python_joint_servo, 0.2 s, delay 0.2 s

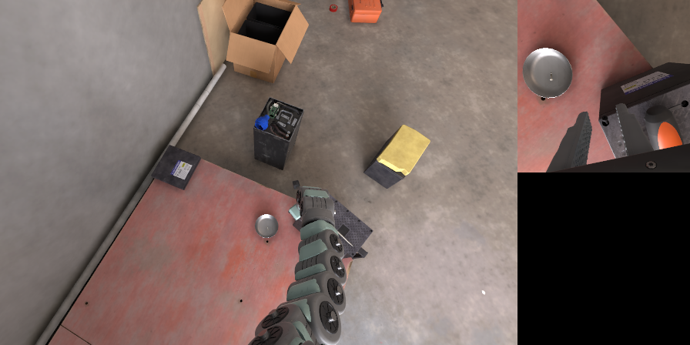R joints -4 3 22 10 50 -22 -42, 405 -280 214, 0 0 -100, 19 -98 0, 33. Torso joints 94. Base. Head -26 69. Camera 270 -24 1287, 33 -16 -93, -43 -90 0
arm.servo_j([-0.074, 0.053, 0.386, 0.181, 0.865, -0.378, -0.735])
arm.gripper.move(0.033)
torso.move(0.094)
base.move(0.000, 0.000, 0.000)
head.move(-0.449, 1.198)

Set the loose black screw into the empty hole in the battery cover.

arm.servo_j([-0.080, 0.067, 0.373, 0.156, 0.852, -0.361, -0.786])
arm.gripper.move(0.020)
